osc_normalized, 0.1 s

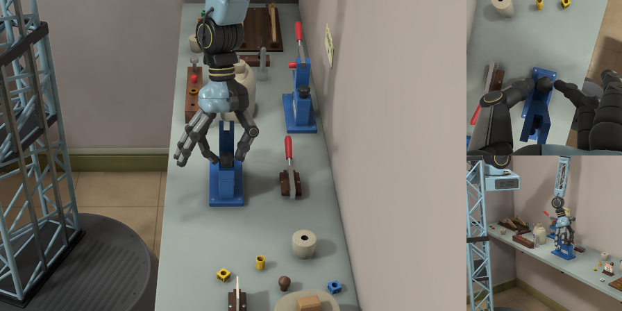R 540 -1 133, 19 -32 -93, -82 -57 2, 38, tips 0 -32 176, 30 110 168, 0 29 178, -30 109 169. Base. Camera 1033 -1218 1136, -29 74 -61, 93 37 1

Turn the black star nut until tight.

[-0.004, -0.005, -0.002, 0.095, 0.052, -0.054, 0.50, 0.000, 0.000, 0.000, 0.000, 0.023, -0.022, 0.000, 0.000, 0.000, 0.000, 0.014, -0.011, 0.000, 0.000, 0.000]
